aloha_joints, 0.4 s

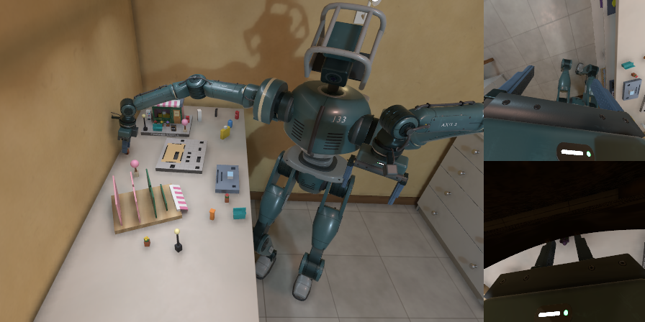R joints 19 88 -40 48 100 -63 18, 291 -784 814, 10 -16 -98, -86 -51 -1, 36. L joints -26 135 51 113 132 -87 52, 360 211 1110, 0 0 -100, 0 -100 0, 110. Torso joints 343. Base. Camera 1049 164 1624, -72 -34 -60, -48 87 7
[-0.455, 2.352, 0.895, 1.978, 2.304, -1.524, 0.906, 1.00, 0.329, 1.533, -0.693, 0.830, 1.743, -1.094, 0.306, 0.33, 0.343, 0.000, 0.000, 0.000]

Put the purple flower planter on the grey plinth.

[-0.455, 2.352, 0.895, 1.978, 2.304, -1.524, 0.906, 1.00, 0.331, 1.520, -0.692, 0.820, 1.735, -1.090, 0.304, 0.33, 0.343, 0.000, 0.000, 0.000]
